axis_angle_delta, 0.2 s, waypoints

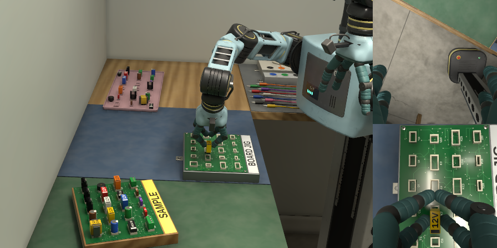R 489 -15 88, -19 -38 -91, -90 44 0, 0, tips 19 -7 130, 19 7 130, -19 13 132, -19 -12 132. L 403 403 355, 0 0 -100, 0 -100 0, 112, tips 19 66 131, 19 -66 131, -19 -66 131, -19 66 131. Base. Camera 1200 1217 755, -42 -81 -40, -90 44 5

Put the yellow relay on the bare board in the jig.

right position: -0.1 -0.2 -0.8; gripper: 0.0; thumb: 0.0 0.1 -0.1; index: 0.0 -0.2 -0.1; middle: 0.0 -0.7 -0.3; ring: 0.0 0.7 -0.3
left position: 0.0 0.0 0.0; rotation: 0.48 -0.87 0.14 0.1
base: 0.0 0.0 0.0
